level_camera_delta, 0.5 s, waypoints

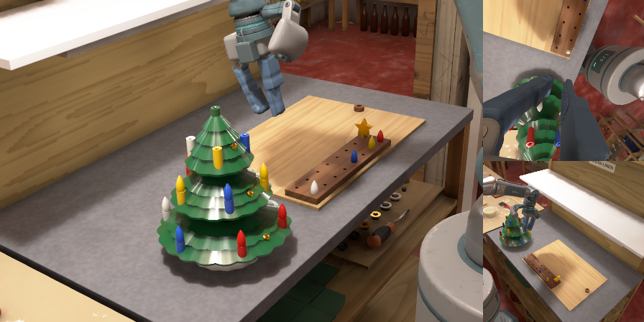R 34 475 1159, 21 97 -15, 79 -26 -56, 20. Camera 690, -3 45 89, 100 6 0

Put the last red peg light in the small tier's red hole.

R644549633502563499500
